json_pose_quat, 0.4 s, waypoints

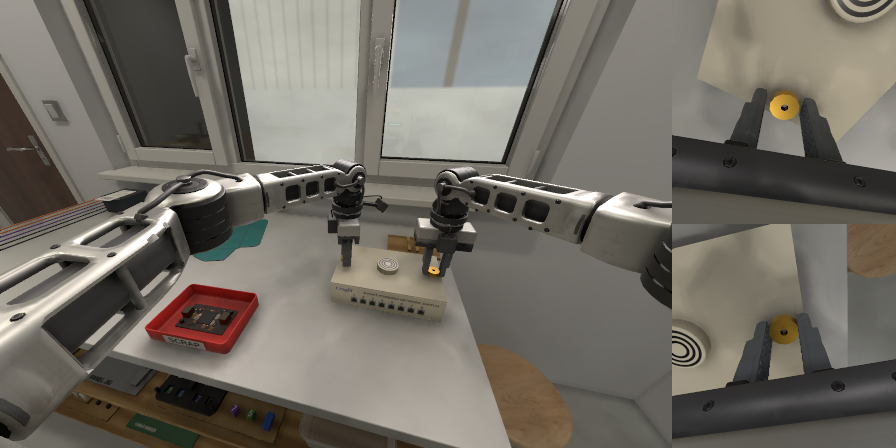R 583 -104 82, 0 0 -100, 3 -100 0, 26. L 584 106 83, 0 0 -100, -96 -27 0, 34. Base. Camera 128 22 427, 85 21 -48, 24 -97 0
{"right": {"position": [0.583, -0.104, 0.082], "rotation": [0.001, -1.000, -0.014, -0.002], "gripper": 0.026}, "left": {"position": [0.584, 0.106, 0.083], "rotation": [0.001, -0.798, 0.602, -0.002], "gripper": 0.034}, "base": [0.000, 0.000, 0.000]}

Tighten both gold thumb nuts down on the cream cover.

{"right": {"rotation": [-0.002, -0.904, 0.428, 0.002], "gripper": 0.017}, "left": {"position": [0.583, 0.106, 0.083], "rotation": [0.000, -0.454, 0.891, -0.002], "gripper": 0.013}}
